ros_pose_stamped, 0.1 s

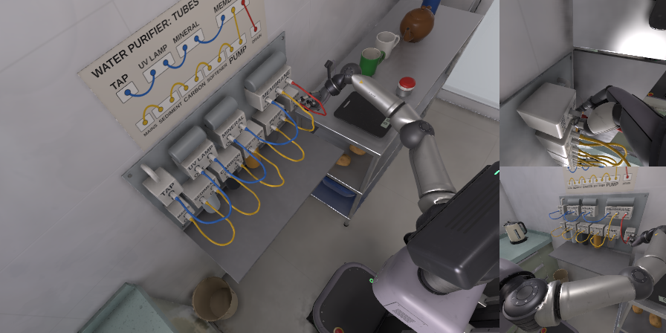R 643 -333 1001, 68 73 1, -9 9 -99, 1, tips 11 30 104, 14 50 107, 6 38 52, -8 37 46. Base. Camera 211 270 1786, 43 -31 -85, -75 -65 -15
pose: {position: {x: 0.6432, y: -0.3331, z: 1.0008}, orientation: {x: -0.639, y: 0.298, z: -0.217, w: 0.675}}
gripper: {position: 0.0014}
thumb: {thumb_x: 0.0109, thumb_y: 0.0300, thumb_z: 0.1041}
index: {index_x: 0.0139, index_y: 0.0501, index_z: 0.1066}
middle: {middle_x: 0.0057, middle_y: 0.0379, middle_z: 0.0523}
ring: {ring_x: -0.0084, ring_y: 0.0367, ring_z: 0.0461}
base: {forward: 0.0000, left: 0.0000, turn_left: 0.000}

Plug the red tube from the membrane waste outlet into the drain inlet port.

pose: {position: {x: 0.6431, y: -0.3328, z: 1.0010}, orientation: {x: -0.639, y: 0.297, z: -0.217, w: 0.675}}
gripper: {position: 0.0000}
thumb: {thumb_x: 0.0134, thumb_y: 0.0365, thumb_z: 0.1011}
index: {index_x: 0.0150, index_y: 0.0397, index_z: 0.1021}
middle: {middle_x: 0.0057, middle_y: 0.0374, middle_z: 0.0548}
ring: {ring_x: -0.0084, ring_y: 0.0357, ring_z: 0.0486}
base: {forward: 0.0001, left: 0.0000, turn_left: 0.001}
